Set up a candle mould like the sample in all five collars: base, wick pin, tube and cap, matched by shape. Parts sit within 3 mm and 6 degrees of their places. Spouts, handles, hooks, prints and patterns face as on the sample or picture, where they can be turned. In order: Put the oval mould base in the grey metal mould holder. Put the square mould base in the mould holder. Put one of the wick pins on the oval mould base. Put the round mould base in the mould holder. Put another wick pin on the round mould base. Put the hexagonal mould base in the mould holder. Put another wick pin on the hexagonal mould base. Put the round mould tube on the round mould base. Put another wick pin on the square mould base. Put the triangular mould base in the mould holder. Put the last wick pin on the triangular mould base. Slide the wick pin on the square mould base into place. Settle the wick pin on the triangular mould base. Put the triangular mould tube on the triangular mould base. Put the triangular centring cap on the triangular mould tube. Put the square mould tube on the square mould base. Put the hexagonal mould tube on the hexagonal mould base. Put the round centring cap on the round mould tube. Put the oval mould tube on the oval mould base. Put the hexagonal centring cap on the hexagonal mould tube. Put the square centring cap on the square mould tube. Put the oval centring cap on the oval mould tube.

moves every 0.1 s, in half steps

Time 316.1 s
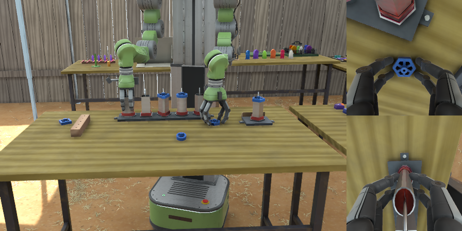C517 R451600611499600499497501600017t519484645i518517645m482517645r482484645e469546686 L546610588500600500594500534047t519532647i518469647m482468647r482532647e564553662

L498500501
L496500500
hold
hold
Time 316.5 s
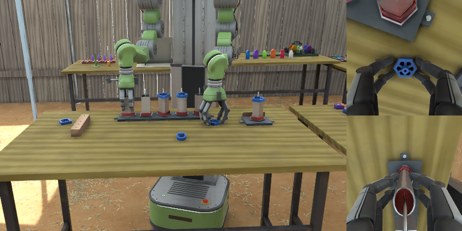C517 R451600611499600499497501600017t519484645i518517645m482517645r482484645e469546686 L545611588500600500594500534047t519532647i518469647m482468647r482532647e564553662

hold
R500504504t500513495i500480492m500480492r500519492 L501500502t500496500i500504500m500504500r500496500
R500500504t500503499i500495499m500495499r500505499 Lt500495500i500505500m500505500r500495500
Rt500499500i500501500m500501500r500499500 Lt500495500i500505500r500495500
Rt500499500i500501500m500501500 Lt500495500i500505500m500505500r500495500
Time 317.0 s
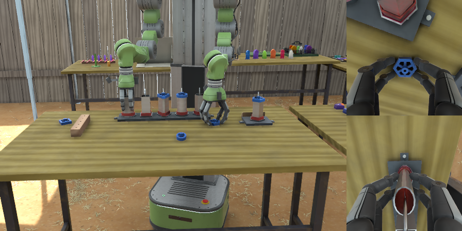C517 R451600611499600500497500600020t519483646i518518646m482518646r482482645e469546686 L545611587500600500594500534039t519527647i518472647m482472647r482528647e564553662

Rt500498500i500501500m500501500r500499500 L501502502t500495500i500505500m500505500r500495500
R500500504t500498500i500502500m500502500r500499500 Lt500495500i500505500m500505500r500495500
R502492504t500492500i500507500m500507500r500493500 Lt500498500i500505500m500501500r500495500
R501478502t499485500i500514500m500514500r500485500 L499500503i500502500m500501500r500499500
